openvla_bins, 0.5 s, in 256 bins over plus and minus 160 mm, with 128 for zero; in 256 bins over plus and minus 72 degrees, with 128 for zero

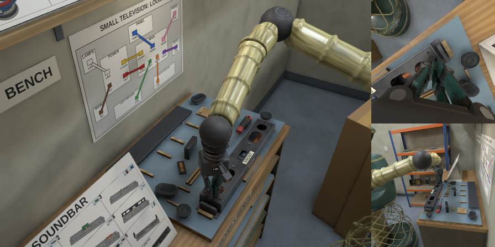R 81 203 1043, 1 78 62, -99 9 -10, 8. Base. Camera 897, -1 -78 -62

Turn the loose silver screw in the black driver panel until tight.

136 130 125 129 204 189 0 128 128 128
